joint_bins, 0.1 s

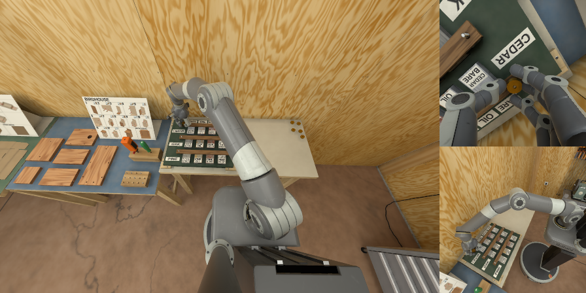R joints -27 66 14 60 -31 60 -20, 666 419 69, 6 6 -100, 70 71 9, 27, tips 0 -23 176, 30 4 177, 0 26 178, -30 7 177. Torso joints 867. Base. Camera 6 158 880, 50 1 -87, 1 -100 0

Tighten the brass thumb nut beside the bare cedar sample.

128 128 128 128 128 128 128 18 128 135 125 128 124 126 128 124 127 128 124 126 128 128 128 128
